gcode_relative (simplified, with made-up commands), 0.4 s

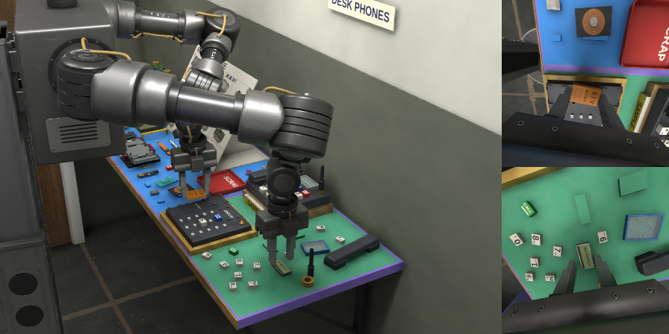R 449 -231 38, 0 0 -100, 99 15 0, 34. L 320 75 67, -1 0 -100, 100 1 -1, 49. Base. Camera 27 -1367 881, 26 85 -45, 96 -30 0

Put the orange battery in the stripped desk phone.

T2 G91 G1 X0.9 Y-11.8 Z-6.6 A0.1 B-0.3 C6.9 S39.1
